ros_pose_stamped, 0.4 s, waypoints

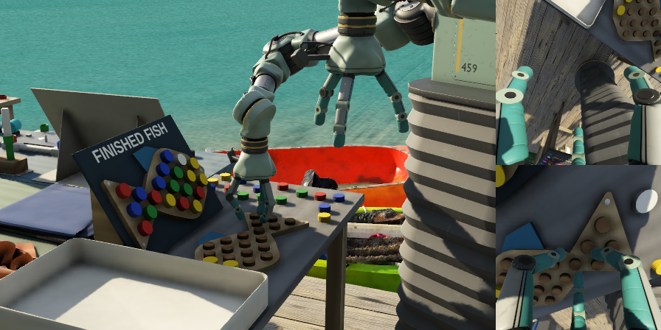R 372 -391 50, 0 0 -100, -87 50 0, 45, tips 0 -31 147, 26 15 147, -25 15 146. L 452 -7 340, 0 0 -100, 0 -100 0, 142, tips 0 82 147, 71 -41 147, -71 -41 147. Base. Camera 1198 739 601, -56 -78 -30, -81 58 -1
right_pose: {position: {x: 0.3724, y: -0.3910, z: 0.0498}, orientation: {x: -0.501, y: 0.865, z: -0.002, w: 0.002}}
right_gripper: {position: 0.0447}
right_thumb: {thumb_x: 0.0000, thumb_y: -0.0306, thumb_z: 0.1466}
right_index: {index_x: 0.0265, index_y: 0.0155, index_z: 0.1468}
right_middle: {middle_x: -0.0255, middle_y: 0.0154, middle_z: 0.1461}
left_pose: {position: {x: 0.4524, y: -0.0071, z: 0.3401}, orientation: {x: -1.000, y: 0.000, z: 0.001, w: 0.001}}
left_gripper: {position: 0.1421}
left_thumb: {thumb_x: 0.0000, thumb_y: 0.0820, thumb_z: 0.1466}
left_index: {index_x: 0.0711, index_y: -0.0410, index_z: 0.1465}
left_middle: {middle_x: -0.0711, middle_y: -0.0411, middle_z: 0.1465}
base: {forward: 0.0000, left: 0.0000, turn_left: 0.000}

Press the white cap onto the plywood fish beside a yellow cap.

right_pose: {position: {x: 0.2732, y: -0.4764, z: 0.0374}, orientation: {x: -0.496, y: 0.868, z: -0.001, w: -0.003}}
right_gripper: {position: 0.0438}
right_thumb: {thumb_x: 0.0000, thumb_y: -0.0297, thumb_z: 0.1460}
right_index: {index_x: 0.0263, index_y: 0.0155, index_z: 0.1469}
right_middle: {middle_x: -0.0254, middle_y: 0.0154, middle_z: 0.1457}
left_pose: {position: {x: 0.4524, y: -0.0073, z: 0.3401}, orientation: {x: -1.000, y: 0.000, z: 0.001, w: 0.001}}
base: {forward: 0.0001, left: 0.0000, turn_left: 0.000}
